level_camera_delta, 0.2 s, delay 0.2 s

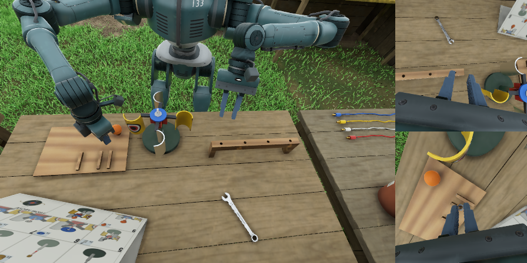R -251 542 305, 0 100 0, 78 -1 -63, 12. L 133 427 346, -9 87 -49, -98 0 18, 26. Base. Camera 1462, 8 84 54, 100 -10 0

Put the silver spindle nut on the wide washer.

R538458516500465501488 L500500500 B500500500
